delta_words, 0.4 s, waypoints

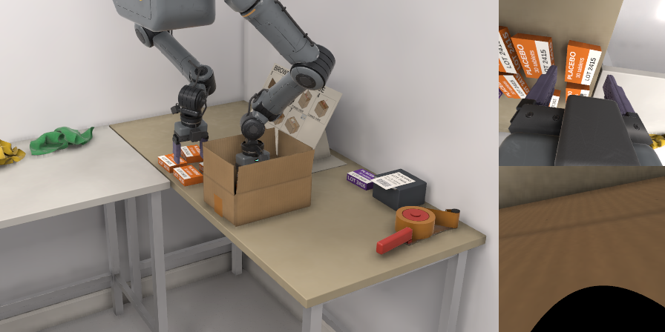R 18 936 1899, 3 100 -5, 86 0 52, 65. L -186 882 2035, -7 99 12, -88 0 -47, 80. Base. Camera 972, 0 41 91, 100 -1 0

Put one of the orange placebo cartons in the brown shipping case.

R down 13 open 15 L right 0 B500500500
